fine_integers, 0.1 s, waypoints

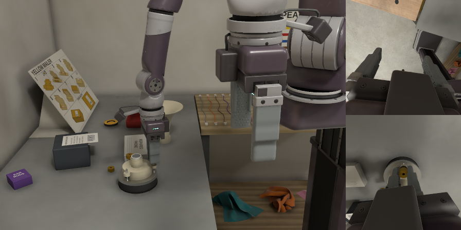R 399 -51 906, 1 0 -100, -17 99 0, 20. L 277 461 1195, -1 0 -100, 0 -100 0, 94. Base. Camera 416 905 1399, -7 -93 -36, -100 9 -3
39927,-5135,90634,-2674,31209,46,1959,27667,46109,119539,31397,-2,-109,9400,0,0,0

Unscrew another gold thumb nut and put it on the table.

39957,-5113,91009,-2076,31266,26,1458,27649,46066,119562,31416,-1,-16,9400,3,-7,0
